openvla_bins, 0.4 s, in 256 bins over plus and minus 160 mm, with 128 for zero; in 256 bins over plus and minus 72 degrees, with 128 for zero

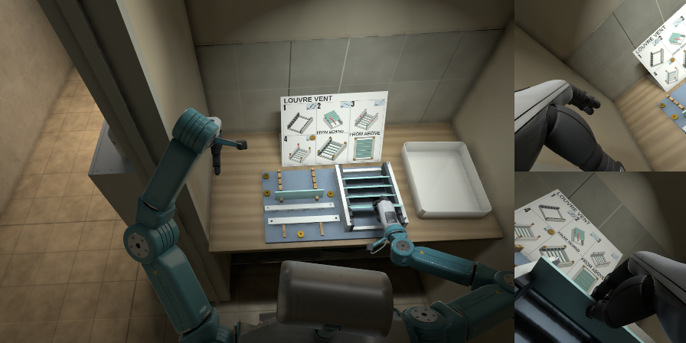R 430 126 1250, 2 -9 100, -4 -99 -9, 0, tips 15 39 124, 21 52 126, 2 53 125. L -101 -51 877, 4 57 82, 7 82 -57, 96, tips 15 12 123, 21 -106 124, 4 -106 125. Base. Camera 1216, -4 -57 -82

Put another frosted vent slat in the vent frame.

129 128 159 129 127 127 0 125 114 137 128 138 134 127 133 131 128 128 128 128 128 128 255 128 128 128 128 128 128 128 128 128 128 128 128
